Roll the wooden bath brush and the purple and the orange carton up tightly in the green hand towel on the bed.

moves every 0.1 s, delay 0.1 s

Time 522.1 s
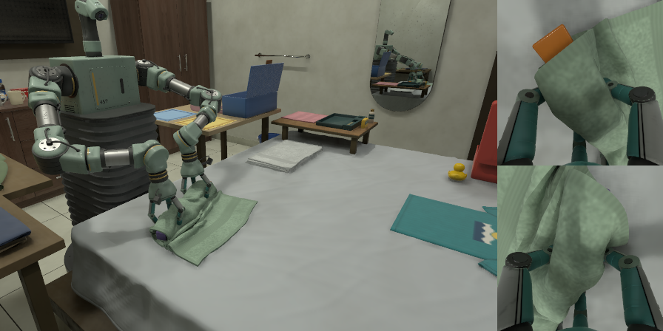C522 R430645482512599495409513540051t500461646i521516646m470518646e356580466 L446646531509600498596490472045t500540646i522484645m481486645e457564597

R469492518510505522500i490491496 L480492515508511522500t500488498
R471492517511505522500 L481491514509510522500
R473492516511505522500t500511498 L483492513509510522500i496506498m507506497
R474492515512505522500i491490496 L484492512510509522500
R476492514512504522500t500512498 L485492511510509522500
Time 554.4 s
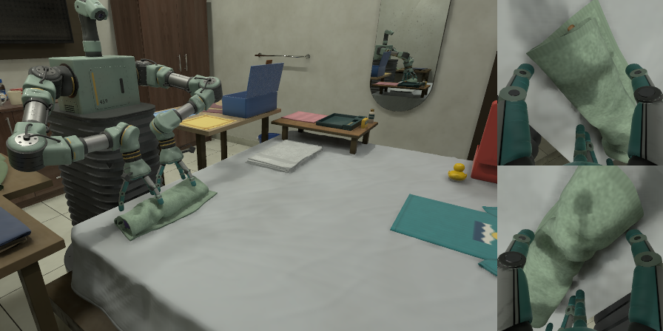C522 R407637499519598489416522550142t500418647i571541647m429541646e344575458 L428637535519597489583478450142t500582647i571459647m428459646e458551592

R515528492506500510500t500504500i496498500m504497500 L515527492506500510500t500496500i496502500m505502501
R513517493504500506500t500512500i490494500m511494500 L513517493504500507500t500488500i489506500m512506501
R509508496500500500500m511494500 L508508496500500501500
R504501498498500496500t500510500i491494500m510494500 L503501498497500497500t500491499i491506499m509506499
Rt500506500i490494500m510494500 L500499500t500494500i491506500m509506500
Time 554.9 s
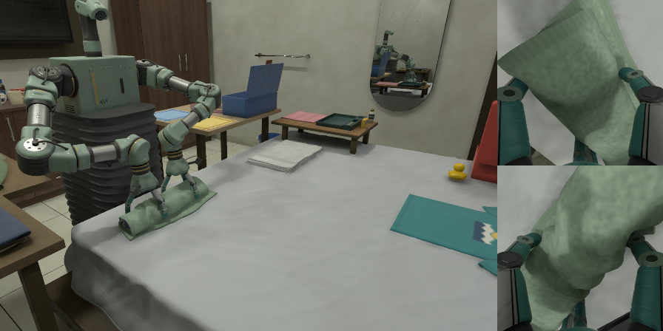C522 R411646497512599492415515551127t500429647i564537646m440535647e346579461 L432646532513599493585486449126t500571647i562463647m439464647e456559593

Rt500506500i489493501m510494500 Lt500494500i490507500m510506500
Rt500505500i489493501m510494500 Lt500494500i489507500m511506500
R500499501t500506500i489493501m510494500 Lt500494500i490507500m510506500
Rt500506499i489493500m510494500 Lt500493500i489507500m510506500
Rt500507500i489494500m510494500 Lt500493500i489507500m510506500
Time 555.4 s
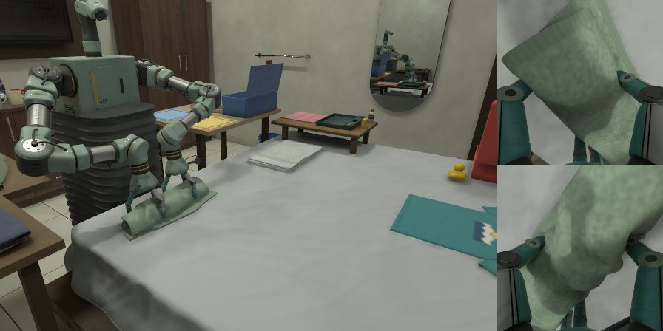C522 R411646496515599491416517551102t500439647i554531647m454526647e346579461 L432646532515598491584483449101t500561647i550471646m452472647e456559593

Rt500508500i489494500m510494500 Lt500492500i489506500m510506500
Rt500508500i489494500m510494500 Lt500492500i489506500m510506500
Rt500508500i489494500m511494500 Lt500491500i490506500m510506500
Rt500508500i489494500m511494500 Lt500491500i490507500m510507500
Rt500511500i490494500m510494500 Lt500502500i490507500m510507500
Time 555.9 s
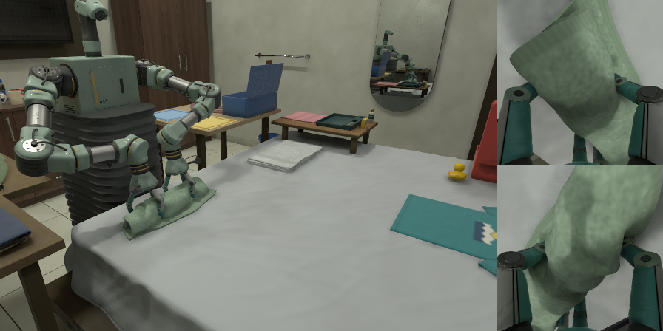C522 R411646497515598491416517551077t500450647i544526646m467519647e346580461 L432646532515598491584482449079t500553647i539477647m462477647e456559593

Rt500512500i490494500m505496499 L500499501t500497500i497503499m504503499
Rt500512500i490494500m505496499 Lt500492499i493505498m508506498
Ri501501500 Lt500486499i489507497m511508497
Rt500504499i495497499m508495498 Lm511508497
Rt500507498i489494498m513492496 L500499501t500488499m511509497
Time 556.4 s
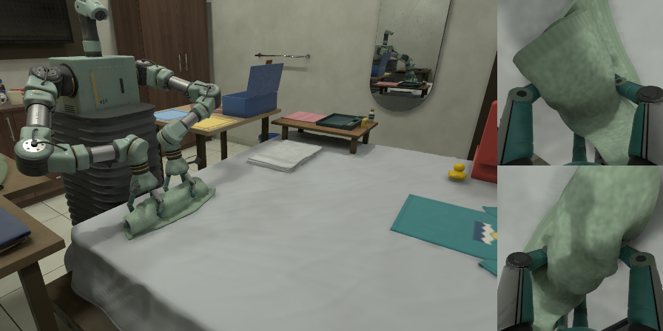C522 R411646497515598491416517551065t500459648i541524647m472518647e346580461 L433646532515598491584483449073t500553646i533479646m466478647e457559593

Rt500510497i485491497m515490494 L501499501t500487499i491508497m511509497
hold
Rt500510498m511491496
Rt500510498i490493498m510492496
hold
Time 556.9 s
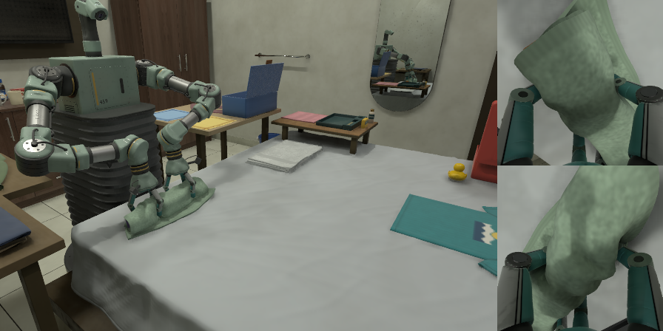C522 R411646497515598491416517551055t500461646i534521646m478515646e346580461 L433646532515598491584483449070t500552646i531479646m468478646e457559593

Rm510492496
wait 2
R498497502504500507500i491493498 L498497502504500506500
R496495502508500513500 L496495504508500513500
R494493503511500519500 L494492504512500519500
R493492504513500521500t500511498i491494498 L493491505513500522500
